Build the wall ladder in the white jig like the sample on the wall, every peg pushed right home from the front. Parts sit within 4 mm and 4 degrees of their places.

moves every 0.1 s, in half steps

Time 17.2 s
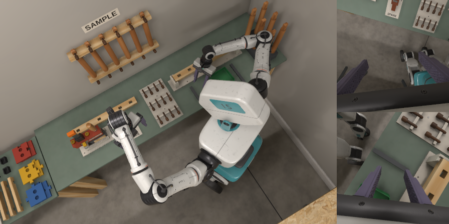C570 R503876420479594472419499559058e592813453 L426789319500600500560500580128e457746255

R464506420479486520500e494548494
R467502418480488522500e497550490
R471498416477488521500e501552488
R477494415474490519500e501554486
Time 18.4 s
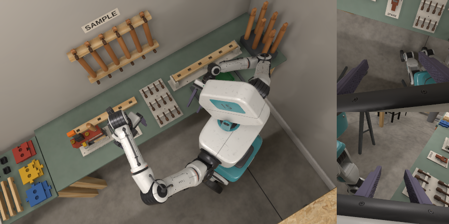C570 R492867376450551430417495555058e597846439 L426789319500600500560500580128e457746255

R495476482479510511500e529534462
R496478488482512509500e529528462
R497480495484512508500e530524463
R498484501486512508500e530520466
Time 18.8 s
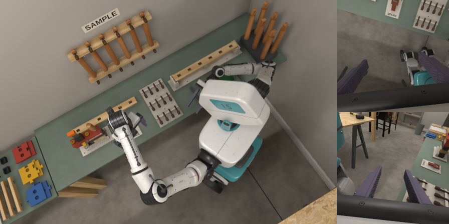C570 R491862374440537429423497563058e604853430 L426789319500600500560500580128e457746255

R499486503488512507500e529516469
R500488504489512506500e527512470
R501490506491510505500e524510473
R502494508493510504500e521508475
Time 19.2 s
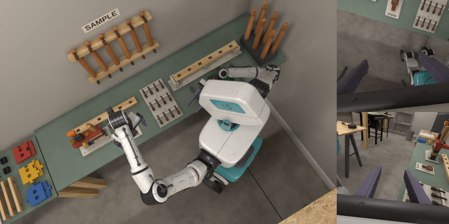C570 R492860375433529432428499570058e610855424 L426789319500600500560500580128e457746255

R502496508495508503500e518506479
R501496506495506503500
R500496504496504502500
hold
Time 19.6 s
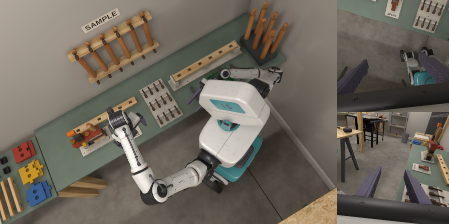C570 R492859376430526434431500573058e613856420 L426789319500600500560500580128e457746255

R500500500500502500500
hold
hold
hold
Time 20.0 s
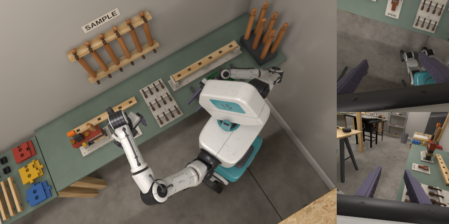C570 R492859376429526434432500573058e613856420 L426789319500600500560500580128e457746255

B495500494
B485500481
B472501464
R506498499 L506496499 B461502449
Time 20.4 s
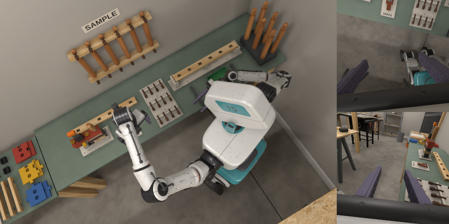C570 R502859375424526440438500578058e623856413 L433789323500600500566500575128e458746257

L504498500 B454503439
B450503434
R500500500 B451503435
L500500500 B455502441
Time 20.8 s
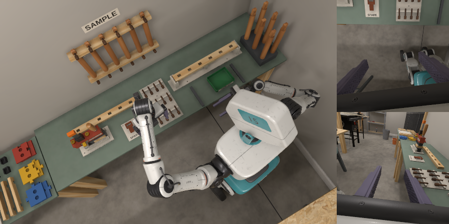C570 R530859369414526456454500589058e656856382 L452789331500600500580500561128e463746261

B463502451
B474501465
L496502502 B487501482
R496502502 L496502502
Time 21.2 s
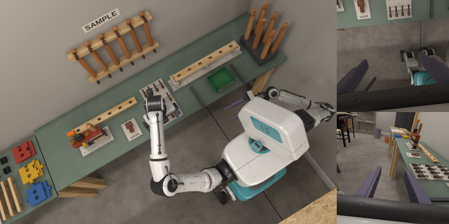C570 R542859364410526464463500593058e671856361 L460788333500600500585500553128e466746263

L496502502
R497500500
hold
hold
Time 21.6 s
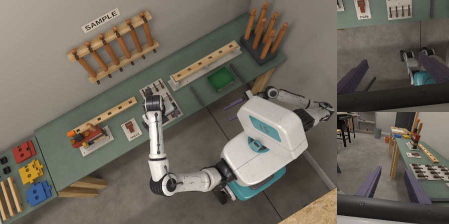C570 R541859364411526464462500593058e670856362 L460789333500600500585500553128e466746263

hold
R500500503
R508504512500504500500
R519508527500508497500
R534512549500514494500
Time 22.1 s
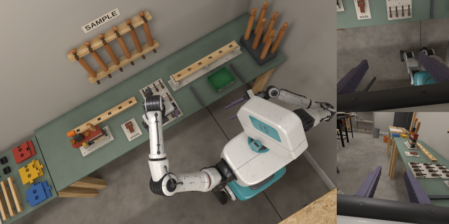C570 R543860367410527466465500594058e672855361 L460789333500600500585500553128e466746263

R549516569498520493500
R558522583499526492500
R561524588499528492500
R563522589498526490500
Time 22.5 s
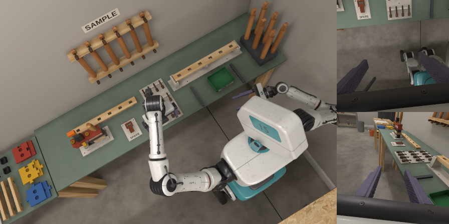C570 R555864384407532483483503598058e680848354 L460789333500600500585500553128e466746263

R564524591498526490500
R566524592498528490500
R567524590498528490500
R565524589499528492500e509490487
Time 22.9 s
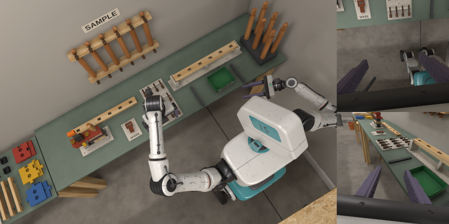C570 R570869404408539501503505600058e683846348 L460789333500600500585500553128e466746263

R564524591499528492500
R565522589498528490500
R567522590498528490500
R567524590499526489500e505488510
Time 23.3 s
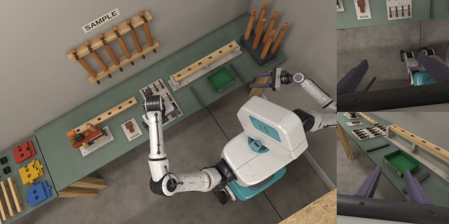C570 R584874423413545519524505597058e684844348 L460789333500600500585500553128e466746263

R567524590501526490500e505486515
R567522590499528492500e504486517
R568522589498528490500
R568522589499528489500
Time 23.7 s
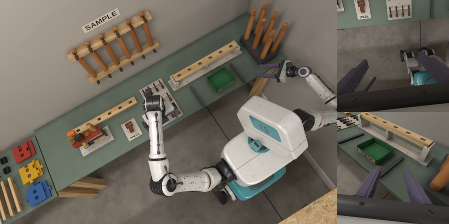C570 R599879443421551535543504590058e685841352 L460789333500600500585500553128e466746263

R568524586498528490500
R565520584499526492500e501484530
R559520575499524492500e501482530
R545514555501518493500e500486524
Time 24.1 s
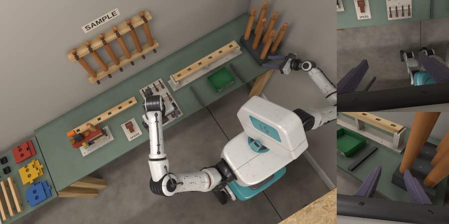C570 R613883461433556549559501580058e685839358 L460789333500600500585500553128e466746263

R528508535501512496500
R514504517500506497500
hold
hold
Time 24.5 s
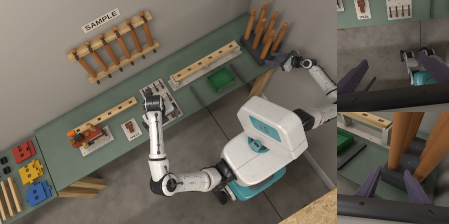C570 R617884466437557552564500577058e684837361 L460789333500600500585500553128e466746263

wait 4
R498500499
hold
hold
hold
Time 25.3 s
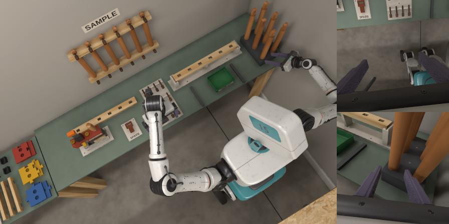C570 R617884466437557552564500577058e685837360 L460789333500600500585500553128e466746263

Re491518495
Re476548487
Re462568486
Re452574488
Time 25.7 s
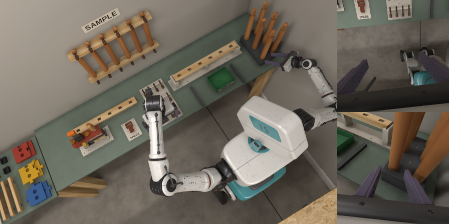C570 R617884466437557552564500577058e680846358 L460789333500600500585500553128e466746263

Re446572492
Re440568495
Re433562500
Re428558506
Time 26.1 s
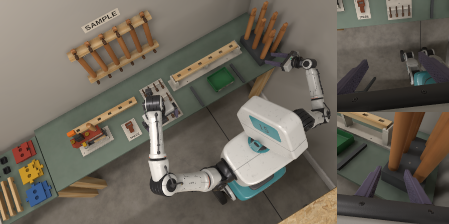C570 R617884466437557552564500577058e667861357 L460789333500600500585500553128e466746263

Re424552511
Re431538512
hold
R500502500
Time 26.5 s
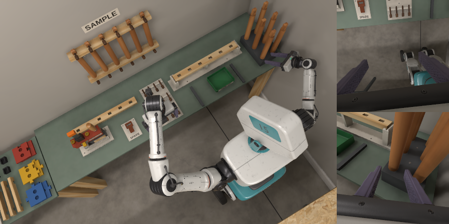C570 R617884466437557552564500577058e654869359 L460789333500600500585500553128e466746263

hold
hold
hold
R489498509
R479498518
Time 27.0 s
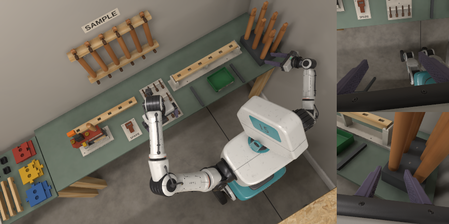C570 R616884467437557552564500577058e654869360 L460789333500600500585500553128e466746263

R471500527
R465500533
R468498530
R476498521500502500500
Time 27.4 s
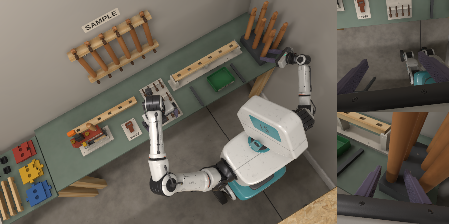C570 R609884473437557552564500577058e651868366 L460789333500600500585500553128e466746263

R488500511
Re490504502
R500500500
R500500500500500500460
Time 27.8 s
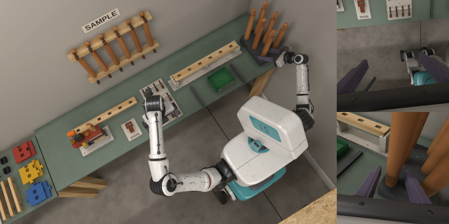C570 R607884475437557553564500577058e649868367 L460789333500600500585500553128e466746263

R500500500500500500460
R500500500500500500460
R500500500500500500460
R500500500500500500469
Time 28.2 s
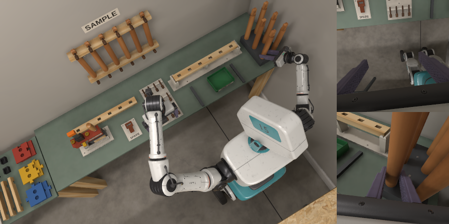C570 R607884475437557553564500577031e649868367 L460789333500600500585500553128e466746263

hold
R500498500
R500486500
R500466500
R500440500
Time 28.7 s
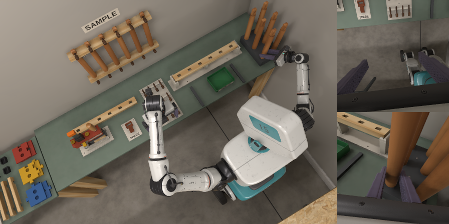C570 R607881475437558552564500577031e649867368 L460789333500600500585500553128e466746263

R496420499
R478414494
R455420490
R428436485
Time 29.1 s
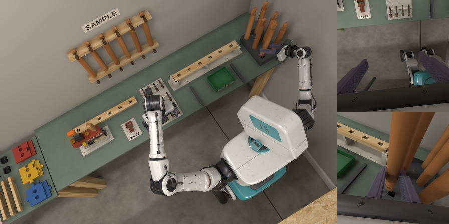C570 R603864473438558553564500576031e651863374 L460789333500600500585500553128e466746263

R408454481
R398476477e458512514
R394492476e450516509
R391498476e449516506
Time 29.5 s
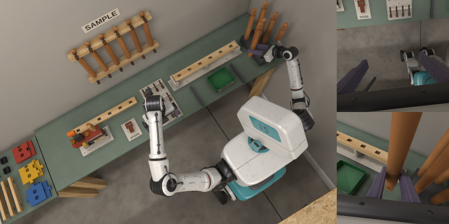C570 R581858469438558553565500576031e643865377 L460789333500600500585500553128e466746263

R392498477e448512508
R394500476e445510508
R394500476e440508508
R392500475
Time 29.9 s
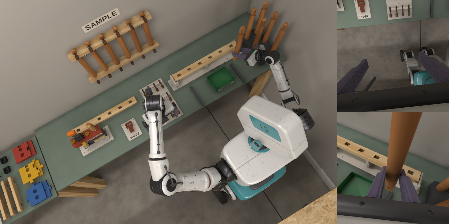C570 R557858464438558553564500576031e631867380 L460789333500600500585500553128e466746263

R392498475
R394498476
R392500477
R392500477
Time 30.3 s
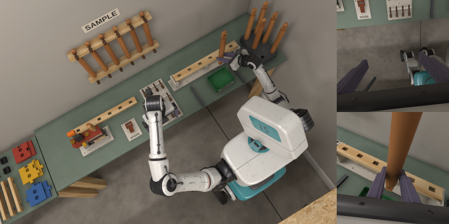C570 R533858459438558553564500576031e616867381 L460789333500600500585500553128e466746263

R394500476
R394498476502498501500
R394498476
R394500476
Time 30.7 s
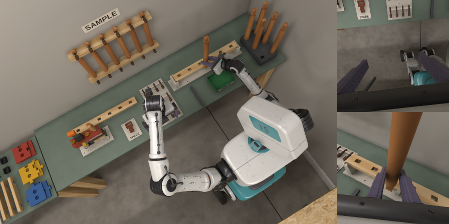C570 R510858454437557552564500577031e600864381 L460789333500600500585500553128e466746263

R394500476
R394500476
R395500474
R399500476
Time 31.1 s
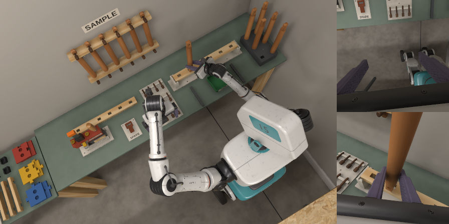C570 R486858448437557552564500577031e584858379 L460789333500600500585500553128e466746263

R406500479
R431500485
R458500490
R483502495
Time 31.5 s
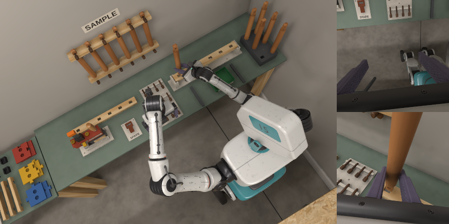C570 R470858445437557553564499577031e573851377 L459789333500600500585500553128e466746263

R496500499
R500500500
hold
hold
R501508498
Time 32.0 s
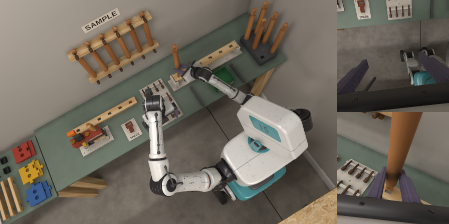C570 R469858445437557552564500577031e573851377 L460789333500600500585500553128e466746263

R503518497497500500500
R503522500
R502522501
R500526500
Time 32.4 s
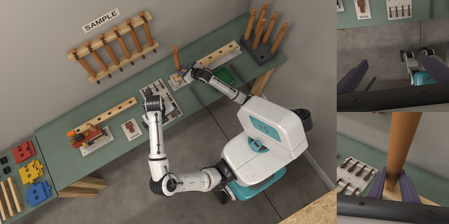C570 R470863444437558552564501577031e574852377 L460789333500600500585500553128e466746263

R501532498
R501540498
R501544498
R500538500
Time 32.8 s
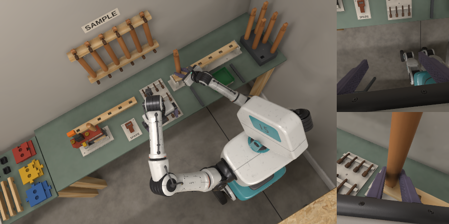C570 R470872444437558552564501577031e575855375 L460789333500600500585500553128e466746263

R500528500
R501514498
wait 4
R500502500500500500515
hold
